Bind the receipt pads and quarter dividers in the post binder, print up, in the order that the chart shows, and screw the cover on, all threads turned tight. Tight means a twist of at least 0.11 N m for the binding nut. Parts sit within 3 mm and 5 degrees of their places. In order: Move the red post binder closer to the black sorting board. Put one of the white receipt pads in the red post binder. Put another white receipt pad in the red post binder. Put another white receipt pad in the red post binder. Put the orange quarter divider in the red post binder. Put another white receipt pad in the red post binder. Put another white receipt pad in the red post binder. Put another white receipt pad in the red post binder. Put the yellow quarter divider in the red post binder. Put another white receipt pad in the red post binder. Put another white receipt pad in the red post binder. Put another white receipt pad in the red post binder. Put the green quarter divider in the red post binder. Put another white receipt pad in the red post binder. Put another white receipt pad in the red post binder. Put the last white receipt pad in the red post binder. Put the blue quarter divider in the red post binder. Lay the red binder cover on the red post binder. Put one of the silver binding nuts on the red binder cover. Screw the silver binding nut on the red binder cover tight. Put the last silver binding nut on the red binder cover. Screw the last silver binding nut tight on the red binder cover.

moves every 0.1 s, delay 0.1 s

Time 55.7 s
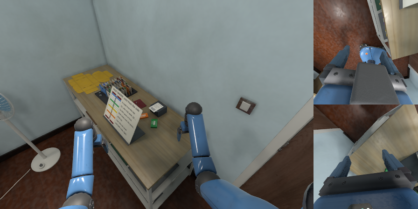C541 R549676375500600500401500484094e553642299 L421684356500600500599500516094e438643280 E491541

hold
R500500495501504500500
R499500488503511501500
R498501480505517502500
R498501474505522503500
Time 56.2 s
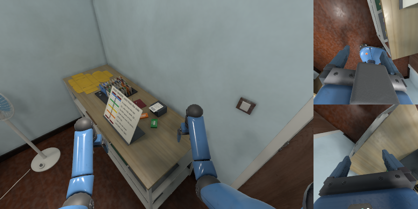C541 R549676372500600502400500491094e553644296 L421684356500600500599500516094e438643280 E491541

R497501470505525503500
R497501467504527503500 L500499499
R497502465503528504500
R496502463503529505500
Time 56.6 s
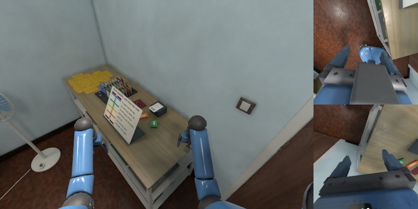C541 R547677358497599511406494533094e554651281 L421684356500600500599500516094e438643280 E491541

R495502461502530505500
R495502460501530505500
R495502460500529505500
R495503460500529505500
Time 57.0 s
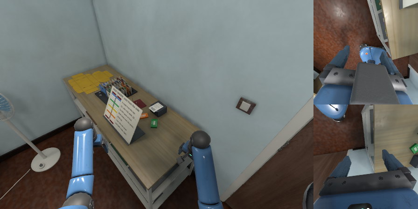C541 R546678341496599516431486571094e555656263 L421684356500600500599500516094e438643280 E491541

R495503461500528506500
R495502462501527506500
R494502465500526505500
R494502468500525505500
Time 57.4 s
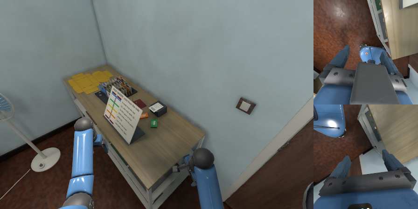C541 R543679324495598519468480593094e557657244 L421684356500600500599500516094e438643280 E491542

R495501472500521505500
R496501476499517504500
R497501485499511503500
R499501494500505501500
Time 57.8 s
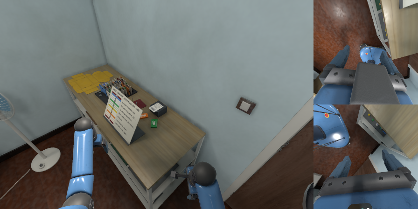C541 R541679312495598520498480598094e560655230 L421684356500600500599500516094e438643280 E491541

hold
hold
hold
B500501499
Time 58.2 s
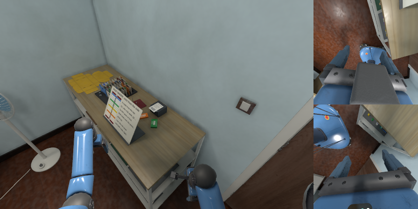C541 R541680311495598520500480598094e561654228 L421684356500600500599500516094e438643280 E491541

B502503498
B503507497
B505511495
B506514492
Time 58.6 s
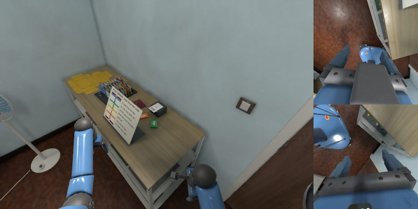C541 R541680312495598520500480598094e561654229 L420684356500600500599500516094e438643280 E491541

B508517491
B510521489
B511524487
B512527486
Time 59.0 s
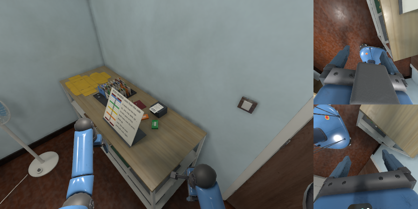C541 R541680312495598520500480598094e562654228 L420684356500600500599500516094e439643279 E491541

B514530484
R499499500 B516533482
B517536481
B519539479
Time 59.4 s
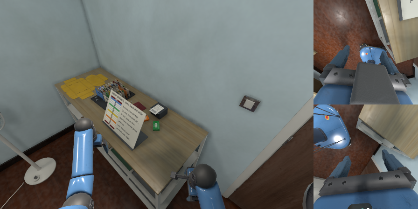C541 R541679312495598520500480598094e563654229 L420684356500600500599500516094e440643279 E491541

B520542477
B521545476
B523547475
B524549474
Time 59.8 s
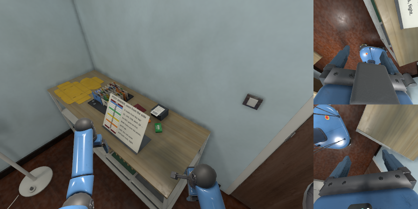C541 R541679312495598520500480598094e563654228 L420684356500600500599500516094e440643279 E491541

B525552472
B526554471
B527556470
B528557469
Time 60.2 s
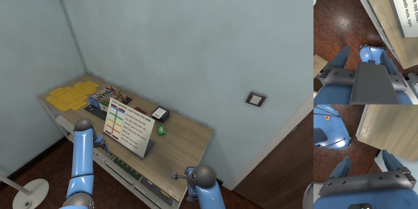C541 R541679312495598520500480598094e564654228 L421684356500600500599500516094e441643279 E491541

B529559468
B530561467
B530563467
B531563466
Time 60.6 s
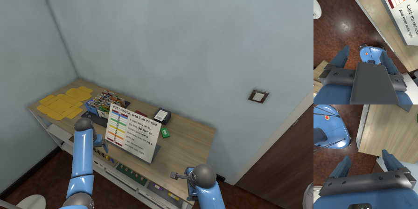C541 R541679312495598520500480598094e564654228 L420684356500600500599500516094e441643278 E491541

B531564465
B532565465
B532566465
B533567464
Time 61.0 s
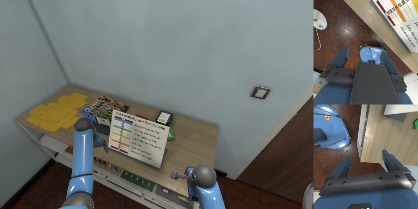C541 R541679312495598520500480598094e561654229 L421684356500600500599500516094e438643280 E491541

B533567464
B533567464
B533567464
B533567463
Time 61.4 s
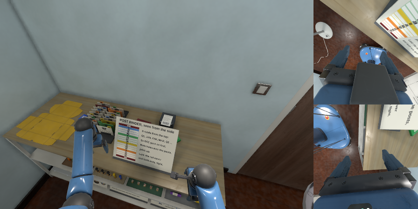C541 R541679312495598520500480598094e561654229 L421684356500600500599500516094e439643280 E491541

B533567464
B533567464
B532565465
B532564465
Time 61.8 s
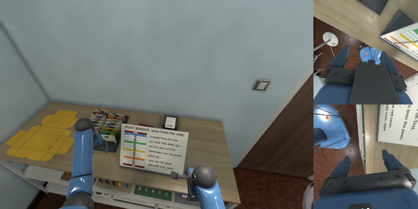C541 R541679312495598520500480598094e565654228 L421684356500600500599500516094e442643278 E491541

B531564466
B531563466
B530561467
B529560468
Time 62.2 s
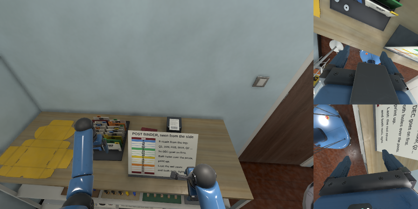C541 R541679312495598520500480598094e565654228 L421684356500600500599500516094e441643278 E491541

B528558469
B527556469
B526554471
B525552472
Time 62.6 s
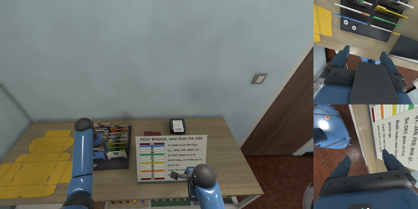C541 R541679312495598520500480598094e565654228 L421684356500600500599500516094e441643279 E491541

B524550473
B523548474
B522545476
B520543477
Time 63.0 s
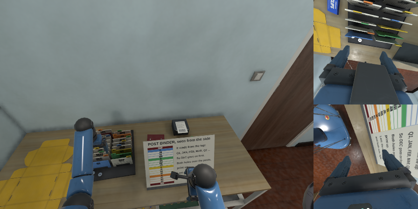C541 R541679312495598520500480598094e564654228 L421684356500600500599500516094e441643279 E491541

B518540479
B517537480
B516534482
B515531484
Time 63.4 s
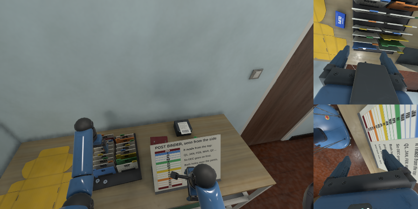C541 R541679312495598520500480598094e563654228 L421684356500600500599500516094e440643279 E491541

B513528485
B512525486
B510521489
B508518491
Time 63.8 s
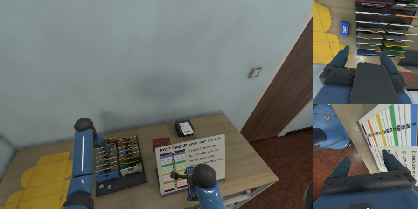C541 R541679311495598520500480598094e561654228 L421684356500600500599500516094e439643280 E491542

B507515492
B506512493
B504508496
B501504498
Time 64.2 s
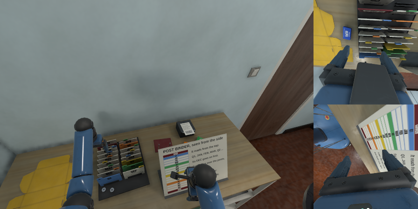C541 R541679312495598520500480598094e561654229 L421684356500600500599500516094e439643280 E491541

hold
hold
hold
hold
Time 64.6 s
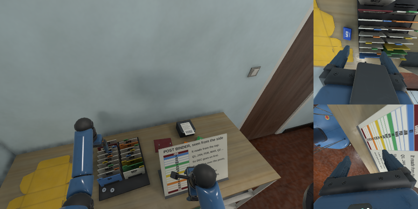C541 R541679312495598520500480598094e561654229 L421684356500600500599500516094e438643280 E491541

hold
E500501
E505514
E515540
